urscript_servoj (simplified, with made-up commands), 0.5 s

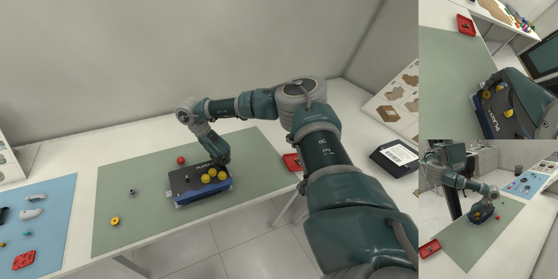R joints 91 31 -114 78 -80 104 6, 514 -208 64, 0 0 -100, -78 -62 0, 16, tips 14 31 124, 24 61 125, 7 62 125, -10 43 56, -22 42 51. Torso joints 688. Base. Head -20 46. Camera 131 -30 608, 65 -24 -72, -34 -94 0
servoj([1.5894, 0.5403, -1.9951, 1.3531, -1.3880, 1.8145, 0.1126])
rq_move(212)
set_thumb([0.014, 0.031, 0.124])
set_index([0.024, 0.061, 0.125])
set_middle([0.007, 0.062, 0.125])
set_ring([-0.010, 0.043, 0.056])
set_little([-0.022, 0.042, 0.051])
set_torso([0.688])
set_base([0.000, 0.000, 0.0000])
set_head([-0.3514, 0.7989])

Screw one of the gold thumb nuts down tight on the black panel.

servoj([1.5010, 0.7099, -1.8566, 1.2087, -0.9671, 1.5995, 0.9450])
rq_move(252)
set_thumb([0.017, 0.055, 0.115])
set_index([0.022, 0.049, 0.121])
set_middle([0.006, 0.050, 0.120])
set_torso([0.689])
set_base([0.000, 0.000, 0.0003])
